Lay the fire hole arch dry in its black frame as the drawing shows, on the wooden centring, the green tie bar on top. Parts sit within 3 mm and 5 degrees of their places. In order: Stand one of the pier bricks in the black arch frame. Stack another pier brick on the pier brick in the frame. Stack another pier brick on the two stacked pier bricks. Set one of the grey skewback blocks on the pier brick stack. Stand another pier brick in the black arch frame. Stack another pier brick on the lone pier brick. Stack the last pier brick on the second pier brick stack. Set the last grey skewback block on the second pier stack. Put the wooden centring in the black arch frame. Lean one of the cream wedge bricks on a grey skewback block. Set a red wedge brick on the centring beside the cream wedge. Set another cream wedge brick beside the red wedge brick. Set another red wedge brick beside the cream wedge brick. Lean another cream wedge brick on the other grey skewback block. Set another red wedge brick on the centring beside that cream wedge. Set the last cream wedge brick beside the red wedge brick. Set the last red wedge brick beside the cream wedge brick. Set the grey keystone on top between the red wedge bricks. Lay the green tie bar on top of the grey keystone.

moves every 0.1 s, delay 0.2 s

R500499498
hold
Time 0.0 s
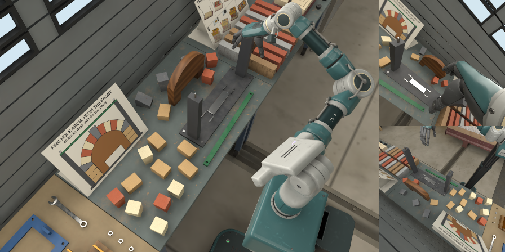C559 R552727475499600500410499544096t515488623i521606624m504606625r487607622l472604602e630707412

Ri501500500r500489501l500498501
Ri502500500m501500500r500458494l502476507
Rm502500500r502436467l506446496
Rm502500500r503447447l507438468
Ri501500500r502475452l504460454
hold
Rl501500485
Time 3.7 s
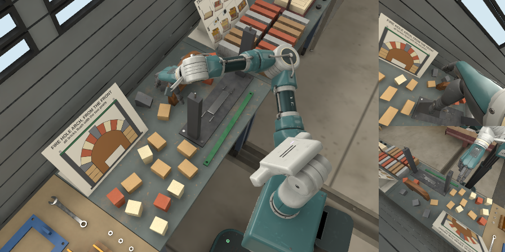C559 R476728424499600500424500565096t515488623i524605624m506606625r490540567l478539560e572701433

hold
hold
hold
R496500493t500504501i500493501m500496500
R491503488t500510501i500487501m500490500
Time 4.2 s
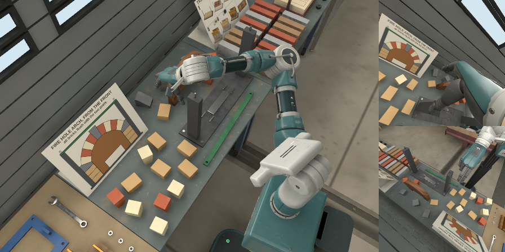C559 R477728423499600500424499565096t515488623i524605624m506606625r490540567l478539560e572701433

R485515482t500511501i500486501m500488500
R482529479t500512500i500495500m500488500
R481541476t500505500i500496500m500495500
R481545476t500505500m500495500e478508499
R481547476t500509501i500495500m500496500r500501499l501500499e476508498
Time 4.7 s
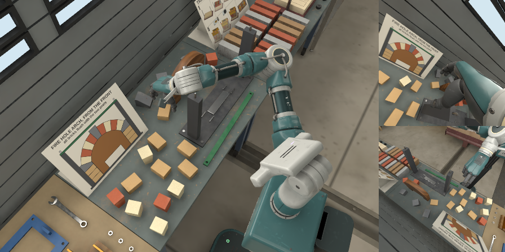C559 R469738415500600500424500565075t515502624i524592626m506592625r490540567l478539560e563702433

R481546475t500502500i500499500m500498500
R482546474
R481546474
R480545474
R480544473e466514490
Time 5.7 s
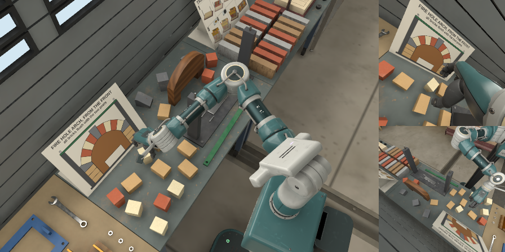C559 R448784390497600497427500568070t515504624i524589626m506590625r490541566l479539559e531717425

R479545478495505505500e476529483
R479546479497503504500e477530481
R479545480498502502500e476528478
R481539482
R485531486500500501500
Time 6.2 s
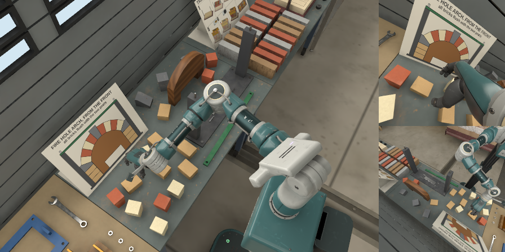C559 R436808380490599491432500573070t515504624i524589626m506590625r490541566l479539559e519732415

R492517492
R498506497
R500499499
hold
hold
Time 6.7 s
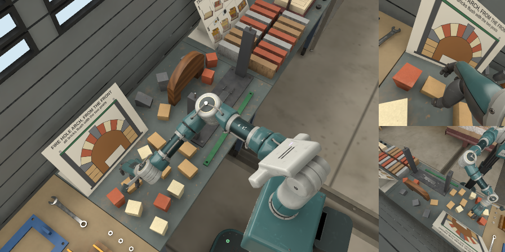C559 R432817376490599491432500573070t515504624i524589626m506590625r490541566l479539559e515737411

hold
hold
R500500500
hold
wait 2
R500511500
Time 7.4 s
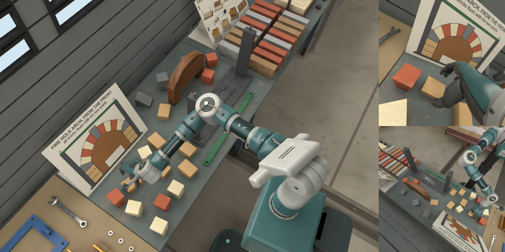C559 R432817377490599491432500573070t515504624i524589626m506590625r490541566l479539559e515738411

R499523502499501499500
R499530501
R498526499e498514492
R500522497e497511492
R500516497e497509493
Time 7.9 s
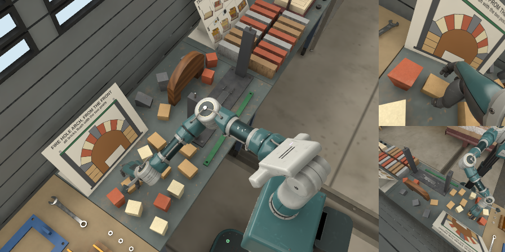C559 R431827378491599490433501574070t515504624i524589626m506590625r490541566l479539559e514744408

R500509499
hold
R501500499
hold
hold
Rt500506500i500495500m500494500
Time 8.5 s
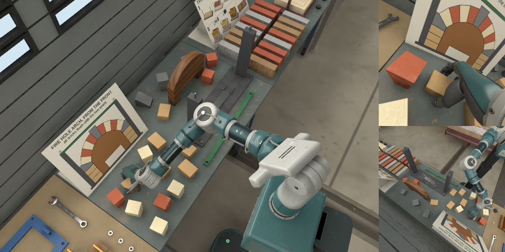C559 R431832377490599490433501574070t515504624i524589626m506590625r490541566l479539559e514746406

Rt500512500i500490500m500489500
Rt500512500i500489500m500488500
Rt500511500i500489500m500488500
Rt500499500i500500499m500499500
Rt501514498i499495499m500494498r500500499l500500499
Rt502530494i499488498m500488496r500500497l500500497
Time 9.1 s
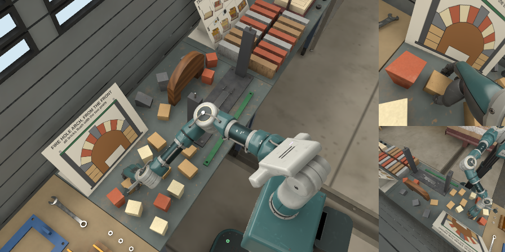C559 R431832378490599490433501574053t515512625i524580626m506580626r490541566l479539559e514746406

Rt503539489i498482497m500482494
Rr500500497
Rt503539488i498479496m499479494r500500497l501501498
Rl501501498
R500499499r500500497l501501498
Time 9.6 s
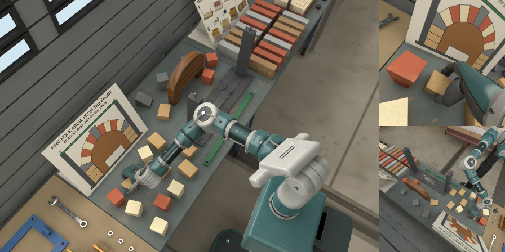C559 R431832377490599490433501574050t515515624i523580625m506580625r490540562l479539556e514746406

Rr500501497l500500498
R500497499
R501489500r500501497l500500498
R503477500
R505464502e505479513
R508454504r500501499l500501499e506473515
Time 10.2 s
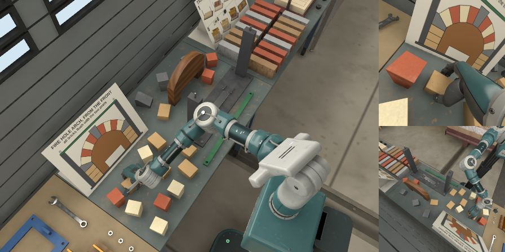C559 R431829378490599490433501574050t515515624i523580625m506580625r490541558l479540553e514744408

R510448505e511470518
R512446505e512470517
R513446506e513469516
R514445507501499499500e516471516
R515445508502496499500e517469515
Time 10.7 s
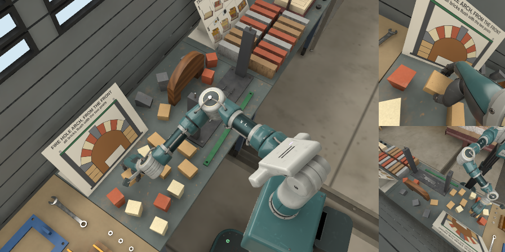C559 R436806380490599490433501574050t515515624i523580625m506580625r490542556l478541551e520729417

R516447509502493498500
R519451510503491497500
R519457510503491497500
R514473506502494498500
hold
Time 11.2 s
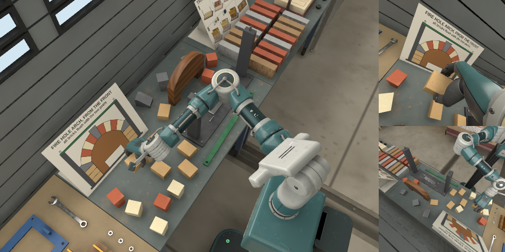C559 R444780385494600492426500567050t515515624i523580625m506580625r490542556l478541551e531716424

hold
hold
hold
B500498500
B500494500
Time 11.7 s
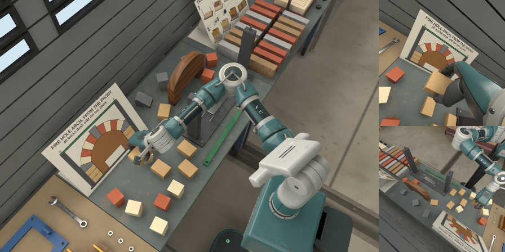C559 R446776386495600493423501564050t515515624i523580625m506580625r490542556l478541551e532714425

B501487500
B502479500
B502472500
B503466500
B503460500
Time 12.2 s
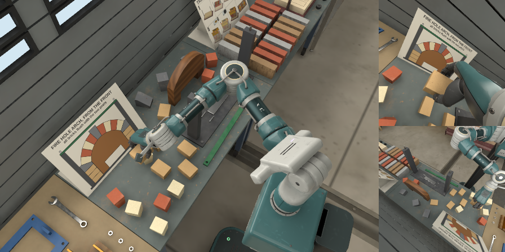C559 R448776391495600493423500564050t515515624i523580625m506580625r490542556l478541551e535714432

B503455500
B503451500
B504449500
B504446500
B504445501
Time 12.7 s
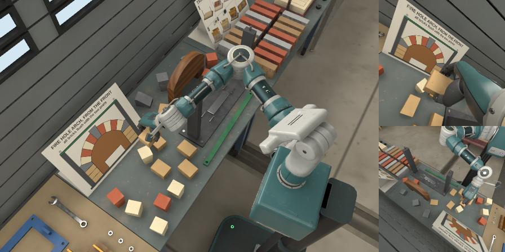C559 R457776412495600493423500564050t515515624i523580625m506580625r490542556l478541551e544714453

B504444501
B504446500
B504447500
B504450500
B503453501
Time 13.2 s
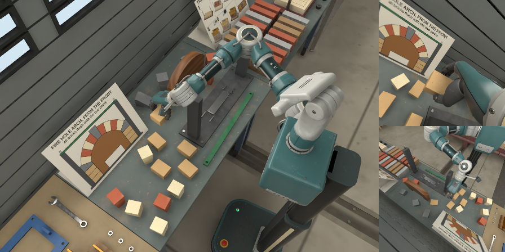C559 R467776438495600493423501564050t515515624i523580625m506580625r490542556l478541551e554714479

B503458500
B502463500
B502469500
B502476500
B502483500
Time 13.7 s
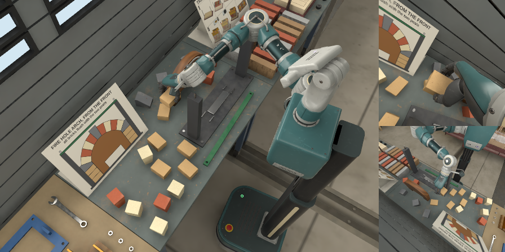C559 R475776458495600493423501564050t515515624i523580625m506580625r490542556l478541551e561714498

B501490500
hold
hold
hold
hold
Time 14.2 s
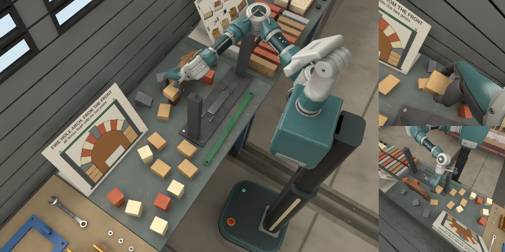C559 R477776464495600493423501564050t515515624i523580625m506580625r490542556l478541551e563714502

hold
R514508505499500501500
R527517510498499502500t502539488i499480497r499501499l500501499
R537523518495497504500
R539523522493496505500
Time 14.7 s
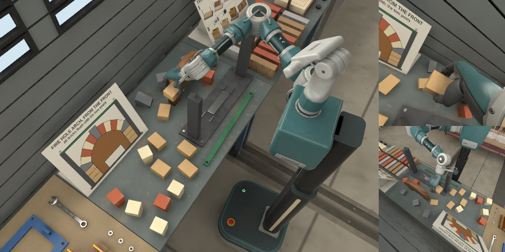C559 R480778465494600492423501564050t515515624i523580625m506580625r490542556l478541551e568717505

R542527516493497505500
R543531505495497504500e548516510
R542534493497497502500e536515505
R538535486e526515503
R532538479500498499500e512520500
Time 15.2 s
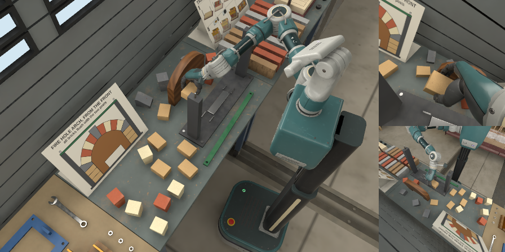C559 R500793472487598483420500559050t514515624i523580625m506580625r490543556l478542551e593725512

R525539473e496520497
R513540468502499498500
R503538465504499497500
R496535470505499497500
R494528478504499498500
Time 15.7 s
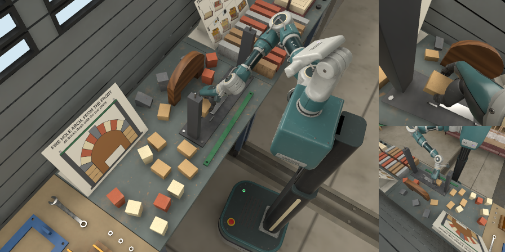C559 R512813460489598484418501557050t514515624i523580625m506580625r490543556l478542551e588737510

R497516489
R500505496501500499500t505539488
hold
hold
hold
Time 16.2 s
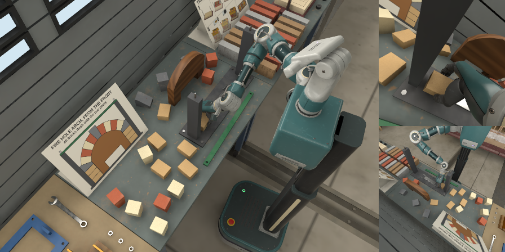C559 R511823453493599488418501557050t514515624i523580625m506580625r490543556l478542551e580743507

hold
R496504496500500501500e495500499
R493509494499500501500
R492511493499500501500
R494508494499500501500
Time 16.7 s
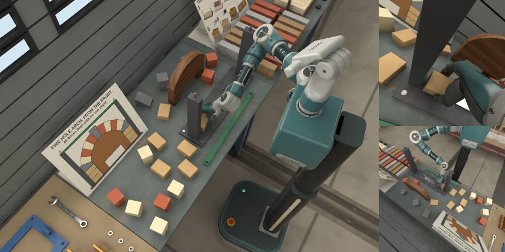C559 R509825452492599488418501557050t515515624i523580625m506580625r490543556l478542551e578744506

R496506495
R498504495
R498503495
R499502496
hold
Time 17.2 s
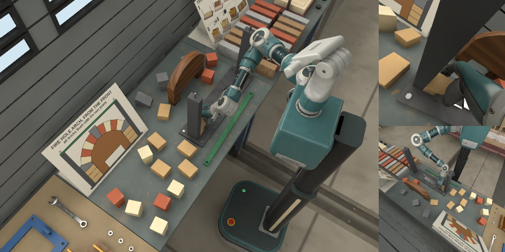C559 R507829451491599487418500557050t514515624i523580625m505580625r490543556l478542551e576747504

R499501497
hold
hold
R500499499500500500500
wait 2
R500499498
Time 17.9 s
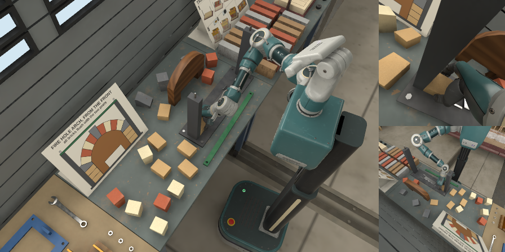C559 R507829451492599487418501557050t514515624i523579625m505580625r490543556l478542551e576747504

R501499499
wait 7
Rt503532492i499484498m500484496
Rt501513498i500494499m500494499
Rt500499500i500501500m500501500
Rt500499500i500501500
Rt500498500i500502500m500502500
Rt500499500i500502500m500502500
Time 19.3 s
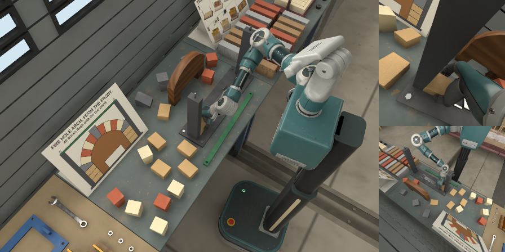C559 R507828451491599487418501557054t515513624i523581626m506581626r490543556l478542551e576747504

Rt500495500i500505500m500505500r500499501l500500501
Rt500490500i500510500m500510500r500498504l500498504
Rt500492500i500508500m500508500r500499504l500499503
Ri500503500m501503500r500499507l501499504
Rt501500500
Rr500500504l501498504
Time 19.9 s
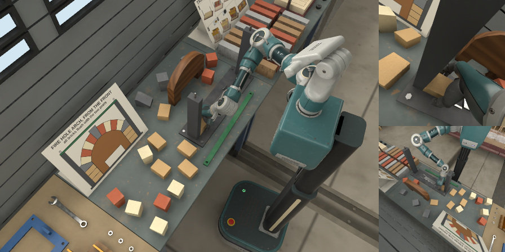C559 R507828451491599487418501557072t515503624i523591626m506591626r490541560l478541554e576747504

Rt500501500r500500502l501499504
Rr500500502l501499503
hold
Rl500500501
R501496499t500503500i500496500m500497500r500499501
R501487499t500508500i500497500m500496499r500499500
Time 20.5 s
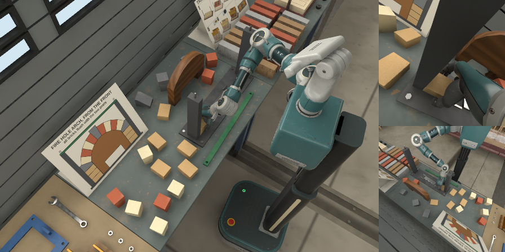C559 R507828451491599487418501557071t515504624i523590626m507590626r490541565l479539559e576747504

R503474503500499501500t500501500i501500500m500499500r500499501
R508462510499496501500t500505500i500498500m500497500
R509454518497492502500t500498500i500499500m500499500e537465518
R505450522495488503500m500499500e545459518
R495451521494484503500e541460513
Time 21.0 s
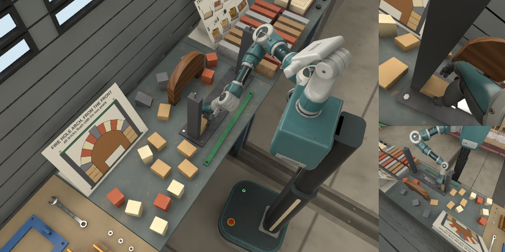C559 R509817454491598485416500554063t515509625i524587626m507586625r490540566l478539560e585738509

R480456515493482502500
R466463508493481502500
R456471501494480502500
R452478495496480501500
R451485490497480500500
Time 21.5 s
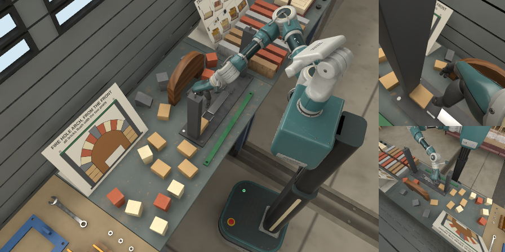C559 R501795461492596472404500527064t515507625i524586626m507586625r490540566l478539560e591722512

R452490486498480500500
R454495484499480501500
R457500480500479501500
R461506476500479500500
R464511473501479500500
